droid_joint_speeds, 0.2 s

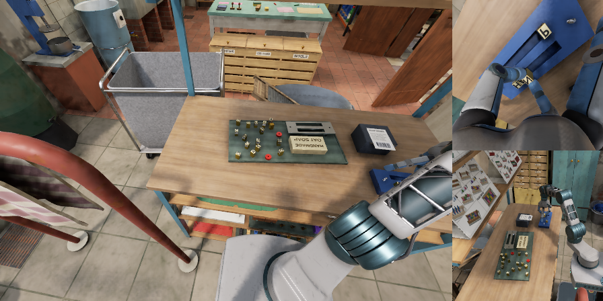R joints 48 2 33 78 1 69 -51, 456 -476 66, 0 0 -100, 100 0 0, 14, tips 0 -17 157, 126 0 136, 0 16 157, -126 0 136. Torso joints 546. Base. Camera 14 174 651, 60 9 -79, 15 -99 0

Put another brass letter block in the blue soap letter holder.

[0.00, 0.00, 0.02, 0.05, 0.00, -0.07, 0.00, 1.00, 0.000, 0.000, 0.000, 0.000, 0.000, 0.000, 0.000, 0.000, 0.000, 0.000, 0.000, 0.000, 0.000, 0.000, 0.000, 0.00]
